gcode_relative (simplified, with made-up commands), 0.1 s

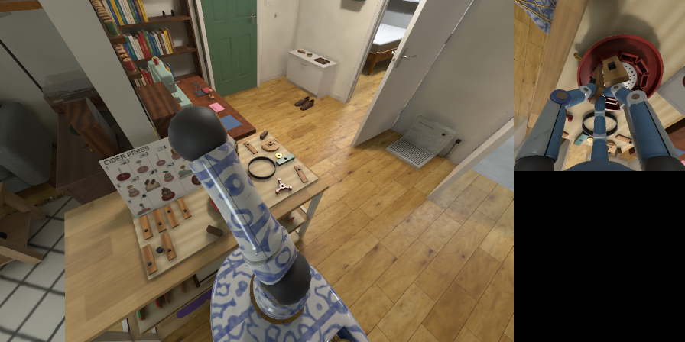R 470 -87 158, -1 -3 -100, 100 1 -1, 10, tips 0 -13 148, 10 7 147, -11 7 147. Base. Camera 5 108 853, 55 -36 -75, -55 -83 0

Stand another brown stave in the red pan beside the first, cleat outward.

G91 G1 X0.1 Y0.1 Z0.4 A0.0 B0.0 C0.0 S0.0
